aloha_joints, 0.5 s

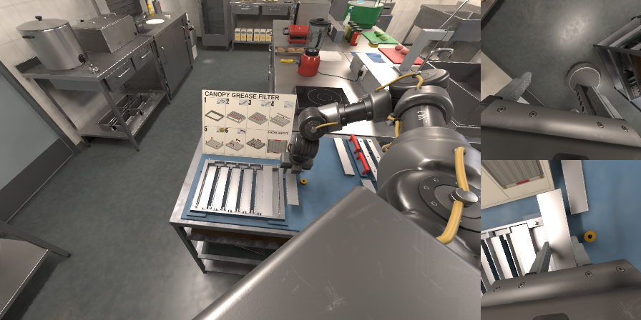R joints 87 72 -118 118 -61 -31 -8, 398 -499 84, 21 -19 -96, -66 -76 0, 39. L joints -28 125 23 116 -68 23 136, 417 475 326, 0 0 -100, 0 -100 0, 110. Torso joints 905. Base. Head -35 48. Camera 114 -46 699, 55 -38 -74, -57 -82 0
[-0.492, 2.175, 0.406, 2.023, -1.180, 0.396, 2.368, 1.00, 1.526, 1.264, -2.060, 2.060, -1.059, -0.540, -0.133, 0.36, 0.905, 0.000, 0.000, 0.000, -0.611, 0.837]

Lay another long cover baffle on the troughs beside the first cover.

[-0.496, 2.172, 0.405, 2.025, -1.177, 0.390, 2.369, 1.00, 1.506, 0.883, -2.030, 2.026, -1.212, -0.545, 0.278, 0.00, 0.907, 0.000, 0.000, 0.000, -0.611, 0.837]
